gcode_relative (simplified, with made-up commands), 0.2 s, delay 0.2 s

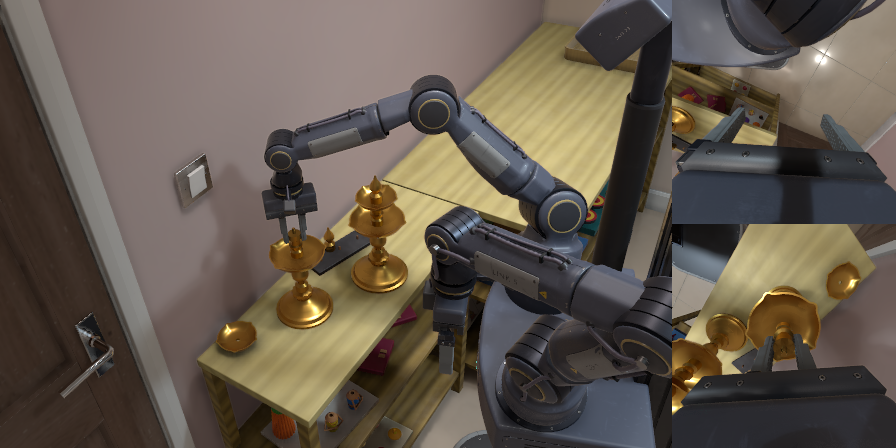R 600 -119 1010, 0 0 -100, 90 44 0, 28. L 221 200 1102, 0 0 -100, 0 100 0, 110. Base. Camera 156 971 1970, 24 -74 -62, -97 -24 -7

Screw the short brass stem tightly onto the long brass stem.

T1 G91 G1 X1.0 Y-0.3 Z-0.1 A0.0 B0.0 C-22.1 S0.2
